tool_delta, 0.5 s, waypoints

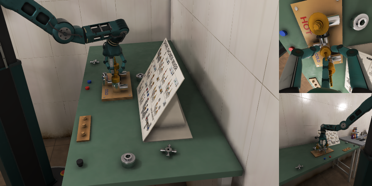R -152 604 1272, 4 100 -2, 81 -5 -58, 37, tips 0 -27 153, 23 13 152, -23 13 152. Base. Camera 1544, -2 50 87, 100 5 0

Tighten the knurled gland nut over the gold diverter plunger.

R501500499501506366501t500499499i500500500m500501500 B500500500
